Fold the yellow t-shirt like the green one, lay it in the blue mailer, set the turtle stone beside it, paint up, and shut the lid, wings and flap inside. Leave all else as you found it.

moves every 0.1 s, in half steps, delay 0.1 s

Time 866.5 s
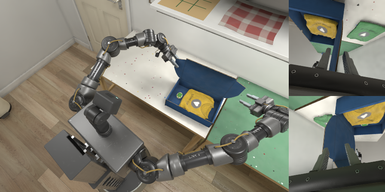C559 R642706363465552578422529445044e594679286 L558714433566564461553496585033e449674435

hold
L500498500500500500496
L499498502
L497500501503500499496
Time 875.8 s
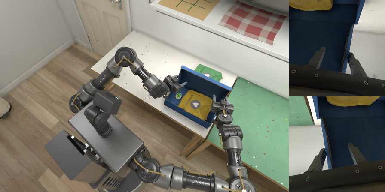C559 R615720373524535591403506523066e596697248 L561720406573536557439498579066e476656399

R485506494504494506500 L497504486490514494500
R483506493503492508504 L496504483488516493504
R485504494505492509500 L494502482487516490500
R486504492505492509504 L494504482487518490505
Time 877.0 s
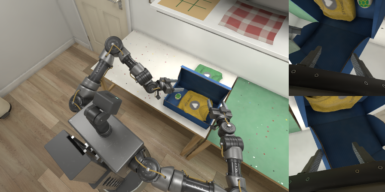C559 R608723367503527596401488506080e594703238 L556723397593531519473527592080e456667428

R494508489507490505500 L489508491494516493500
R494510489507490505500 L488508493494514493500
R494510489505490504500 L489510491497514492500
R495512487506492502500 L490512492499512493500
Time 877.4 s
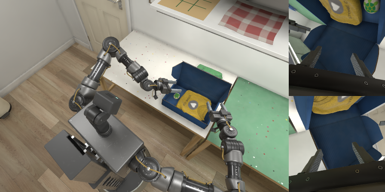C559 R607725365496523597401485500080e593706236 L554724395596527510482530594080e449676436

R496512490506492500500 L490514492500508494500
R496512490506492500500 L490514492503508493500
R496512490506492500500 L492514492503508493500
R496512490506494500500 L493514495502506494500
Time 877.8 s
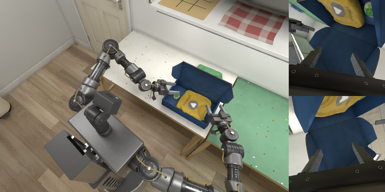C559 R606728362491519598401485493080e592708234 L553727394597523504489529595080e446686441

R496508494504496500500 L495508496502504496500
hold
hold
hold
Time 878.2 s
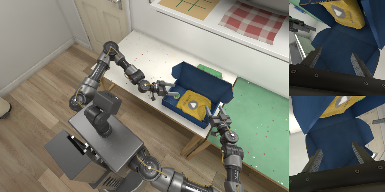C559 R605729362489517598402485491080e592708233 L552728393598521503491529595080e446689442

R503496499497498503500 L494496504495500502500
R504492495494498508503 L487492510491500505503
R506490492492498510500 L484488513488502508500
R508488490492498510500 L481490514485502509500e474462500
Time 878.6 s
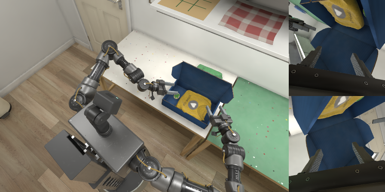C559 R606727360487520597403480491083e592707233 L550727395597525501491535593083e443685442

R509488493489496511500 L480488516485500509500
R509488493488496512500 L480488518483500510500
R508486492488496512500 L482486518480502511500
R508486490488496512503 L481484520480502511504
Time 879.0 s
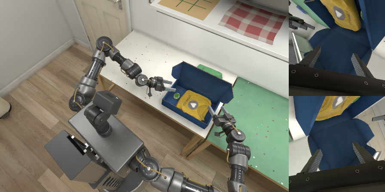C559 R608725359482526595405472490083e592705234 L546724398595531497488544589083e436679443

R508486490486496514500 L481482520482502512500
R510486491485496515500 L483482521479502513500
R510484491485496515500 L484482522478502512500
R509482493487496516504 L486480522478502512503
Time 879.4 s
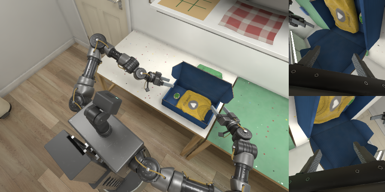C559 R610722357477533591408461491086e593702236 L542721402592538491485556581087e428674443

R508482492485494515500 L488478523477502514500
R508482492484494517500 L492478520477502514500
R508484492484494517500 L493478521477502514500e480482496
R509486495484496517500 L495478522477502514500
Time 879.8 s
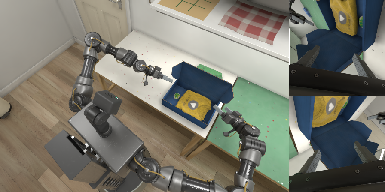C559 R612718355468540586415447492090e594698241 L540716407587545481479569570090e423671443

R508484497485496515500 L499476523477502514500
R507482499485494515503 L501474524477502514503
R506482500482494516500 L502474527475502513500
R508482501482494516500 L504474528475502513500
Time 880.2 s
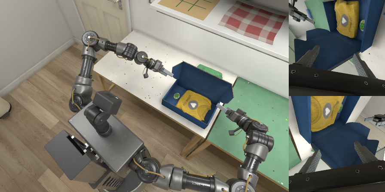C559 R614715355461544580421438495093e596693249 L540711412583549473474576559090e421670443

R507482503484496517500 L503474529477502514500
R507484503484496517500 L506474528477502514505
R507484503485494515500 L509474525477502514500
R509482504485494515500 L509476525477502514500
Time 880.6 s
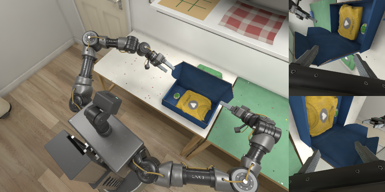C559 R615712355452548574430429500093e596685260 L542706418577551463467583546095e423670443

R507484503485496515503 L509478525478502512500
R507484503485496515500e491458559 L512480524480500511500
R507486505486494514500 L516480520480500511500
R507484503488496514500 L516482518480502511500
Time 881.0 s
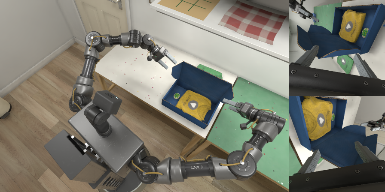C559 R617708356444549567438422506096e594676273 L544701422573552455460585533095e428670442

R507486505488496512500 L519484517480502511500
R507486505488496512500 L522486516483500510500
R507486505489496511500 L523486512485500509500
R507488505492498510500 L521488511486502507500
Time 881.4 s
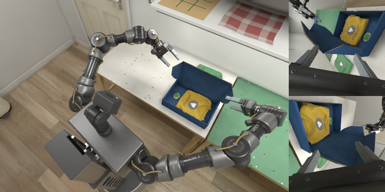C559 R619705357438549561445417511096e591673284 L548698426568551448453586522095e436671440

R505490504492498510500 L522488509486502507500
R505492504492498508500 L518490508489500506500
R503494503496498505500 L511494505494500504500
hold
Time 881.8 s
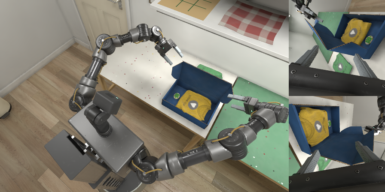C559 R620703358435549558449415515096e590674291 L552696428566549443450585516095e442672438

hold
hold
hold
L505500498
L509500493
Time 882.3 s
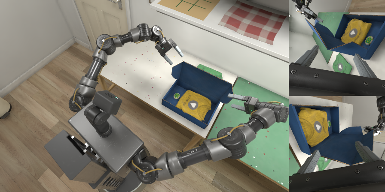C559 R620703358435549558449415514096e590674291 L552696427566549443450585516095e443672437

L514500488501500498500
L514500488
L510500487503500499500
L508500486503500499500
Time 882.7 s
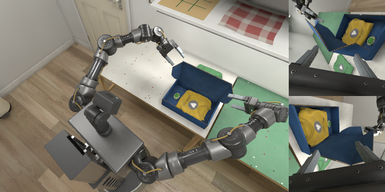C559 R620703358435549558449415514096e590674291 L555697425566549443450585516095e445672437

L504500484503500497500
L502502484506500496500
L499502482507500494500
L493502480509500495500
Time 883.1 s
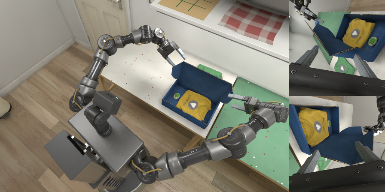C559 R620703358435549558449415514096e590674291 L556697422567550445452586519095e444672437

L489504480509500493500
L488506482509500493500
L488508482509500493500
L488506482509500493500e474490505
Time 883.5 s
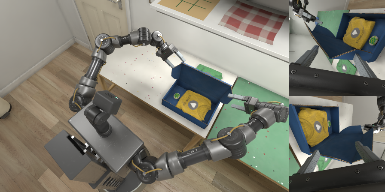C559 R619703358435549558449415514096e590674291 L554698418569550448456586525095e439671439

L486508481510500491500
L486508481511500494500
L485508483511500494500
L487508484509500493500
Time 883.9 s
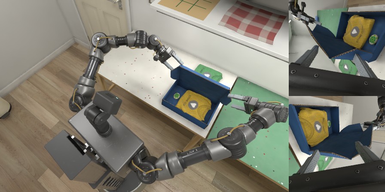C559 R619703358435549558449415514096e590674291 L551699414572550452461586531095e434669439

L487510484509500493500
L487510484509502493500
L489510485509502493500
L489510485509500493500
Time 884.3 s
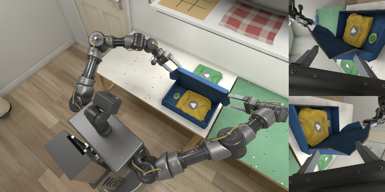C559 R620703358435549558449415514096e590674291 L548702411575549456466586538095e431669441

L491510485509500495500
L490510487509500495500
L492508488509500495500
L493508491506500496500
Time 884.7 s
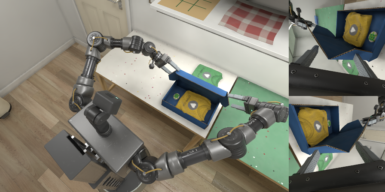C559 R620703358435549558449415514096e590674291 L547703408577549459469585543095e428669441

L493508491506500496500
L493508491505502498500
hold
hold
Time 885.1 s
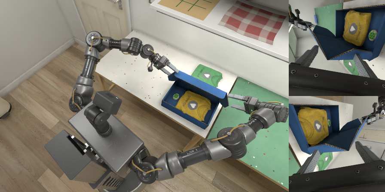C559 R619703358435549558449415514096e590674291 L546704407578548461471584546096e427669441

hold
R500502504497498501500e502504501
R502502510497498503503
R505504513495498502500
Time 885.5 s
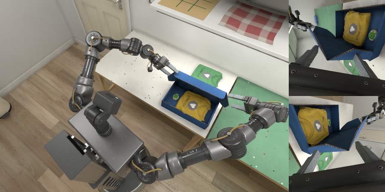C559 R620703358434549557449415515096e591675292 L546704407578548460471584546095e427669441

R504506517495498502500
R499506517494498504500e499518523
R498506516493498506504e500520520
R495506513493498506500
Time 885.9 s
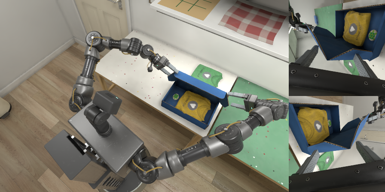C559 R620705362432550553452414518103e590679297 L546704407578548460471584546095e427669441

R492506514494498504500
R491506511494498504500 L500502500
R489504511494498504503e500506506 L500502500499498502500
R489504506e503496493 L501502503497498503500
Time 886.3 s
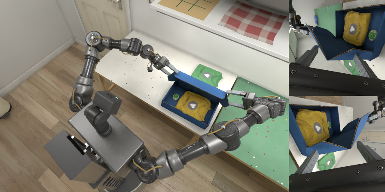C559 R619706364430550550454414521106e590681301 L546704407578548460471584546096e427669441

R488502504e505488483 L501502503496498505503
R488502504e504484476 L503502503496498505500
R488502504e504488474 L502504505494498504504
R491502501e505492478 L503502503494498504500
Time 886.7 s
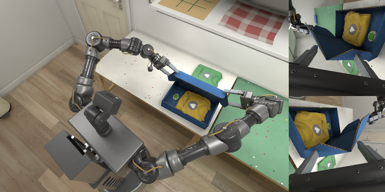C559 R616706365429550550454414522106e590678297 L546704407578549460469585543100e428670442

R496500500e504496486 L501502503494498504500
R497500501502500501500 L501502503496498505500
L502502505496498505503
L503502503493498506500
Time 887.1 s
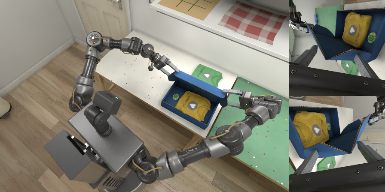C559 R615706365429550550454414521106e591678294 L546705408577549459465586538103e428670442

R499502497501500498500 L502500501494498504500
L502502501497498503500
R499502497 L502504501497498503503
L503508499497500503500
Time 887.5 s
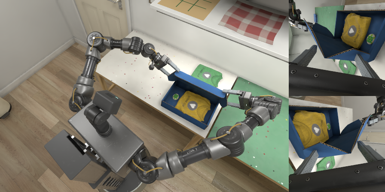C559 R615706365429550551454414521107e591677293 L546705408576550458463586535106e429671442

R498502499 L505510498497500501500
R496504500 L506508496
R490504502503500499500 L507506494
R489502506 L508504492
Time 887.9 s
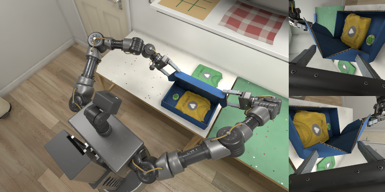C559 R614707365430550551454414520106e591677292 L547707408576550458462586534106e430672442

R486500507 L510502491
R486500507 L510502491
R486500507 L509502493
R489500506 L510502491
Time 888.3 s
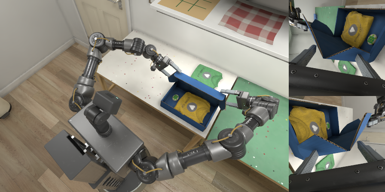C559 R612707366430550551453414520106e591676290 L549707407576550458462586534106e432672441

R489500506 L512502492
R489500506 L512502492
R488498508 L512502492
R490498509 L510500491
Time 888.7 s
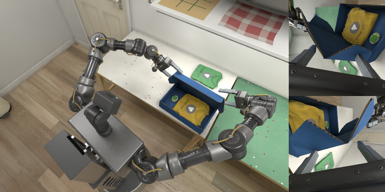C559 R610707367430550551453414520106e591675289 L551707405576550458462586534106e434672441

R491500507 L509500493
R491500505 L507500494
R492500503 L506500496
hold
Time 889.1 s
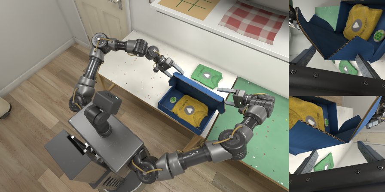C559 R608707368430550551453414520107e591674289 L553707404575550458462586534106e436671440

R495498502 L503500497
L503500497
R495498502
R497500503 L502500496
